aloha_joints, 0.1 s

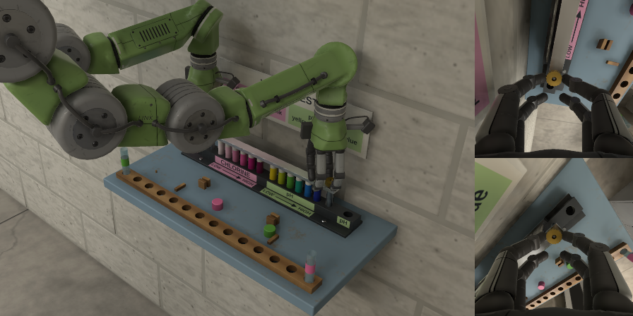R joints 16 30 31 38 137 123 -106, 618 -348 94, 0 0 -100, -67 -74 0, 21, tips 18 -18 148, 18 19 147, -18 18 147, -18 -18 147. L joints -20 45 6 48 137 123 168, 628 -3 94, 0 0 -100, -98 -18 0, 21, tips 18 19 146, 18 -19 147, -18 -18 146, -18 17 146. Torso joints 792. Base. Camera -230 -861 770, 63 56 -54, 66 -75 1
[-0.352, 0.784, 0.112, 0.842, 2.392, 2.153, 2.924, 0.17, 0.018, 0.019, 0.146, 0.018, -0.019, 0.147, -0.018, -0.018, 0.146, -0.018, 0.017, 0.146, 0.271, 0.522, 0.548, 0.665, 2.391, 2.152, -1.858, 0.17, 0.018, -0.018, 0.148, 0.018, 0.019, 0.147, -0.018, 0.018, 0.147, -0.018, -0.018, 0.147, 0.792, 0.000, 0.000, 0.000]

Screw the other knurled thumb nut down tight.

[-0.353, 0.788, 0.108, 0.838, 2.395, 2.146, 2.927, 0.04, 0.018, 0.014, 0.144, 0.018, -0.010, 0.144, -0.018, -0.010, 0.143, -0.018, 0.009, 0.143, 0.272, 0.527, 0.541, 0.662, 2.395, 2.146, -1.855, 0.04, 0.018, -0.008, 0.143, 0.018, 0.002, 0.140, -0.018, 0.004, 0.141, -0.018, -0.003, 0.141, 0.792, 0.000, 0.000, 0.000]
